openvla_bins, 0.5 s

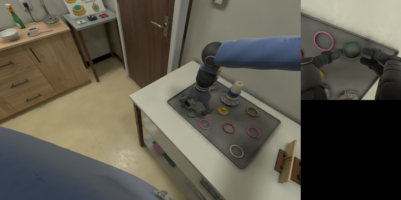R 240 57 814, 1 63 77, -82 -44 37, 54, tips 0 -39 164, 15 38 165, -15 37 165. Camera 705, 0 -64 -77

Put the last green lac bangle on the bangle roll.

127 134 137 128 128 128 91 128 128 128 128 128 128 128 128 128
